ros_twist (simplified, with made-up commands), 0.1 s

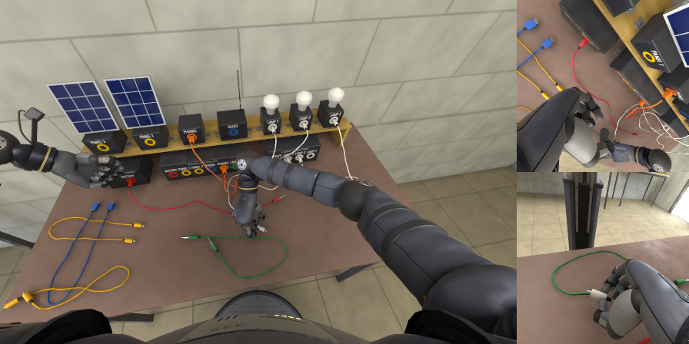R 371 -2 26, -19 -37 -91, -87 49 -1, 0, tips 17 35 106, 18 57 108, 7 44 64, -9 41 57, -21 40 52. L 466 369 231, 16 -95 -26, -19 -28 94, 7, tips 18 -32 106, 18 -63 108, 6 -44 74, -10 -40 66, -22 -39 59. Base. Head 0 53. Camera 125 1 656, 61 0 -80, 0 -100 0

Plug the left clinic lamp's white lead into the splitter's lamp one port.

right_twist: {linear: {x: 0.013, y: -0.019, z: 0.118}, angular: {x: -0.04, y: -0.06, z: -0.72}}
right_gripper: {position: 0.000}
right_thumb: {thumb_x: 0.000, thumb_y: 0.000, thumb_z: 0.000}
right_index: {index_x: 0.000, index_y: 0.000, index_z: 0.000}
right_middle: {middle_x: 0.000, middle_y: 0.000, middle_z: 0.000}
right_ring: {ring_x: 0.000, ring_y: 0.000, ring_z: 0.000}
right_little: {little_x: 0.000, little_y: 0.000, little_z: 0.000}
left_twist: {linear: {x: 0.000, y: 0.000, z: 0.000}, angular: {x: 0.00, y: 0.00, z: 0.00}}
left_gripper: {position: 0.007}
left_thumb: {thumb_x: 0.000, thumb_y: 0.000, thumb_z: 0.000}
left_index: {index_x: 0.000, index_y: 0.000, index_z: 0.000}
left_middle: {middle_x: 0.000, middle_y: 0.000, middle_z: 0.000}
left_ring: {ring_x: 0.000, ring_y: 0.000, ring_z: 0.000}
left_little: {little_x: 0.000, little_y: 0.000, little_z: 0.000}
cmd_vel: {linear: {x: 0.000, y: 0.000}, angular: {z: 0.00}}
head: {pan: 0.00, tilt: 0.00}
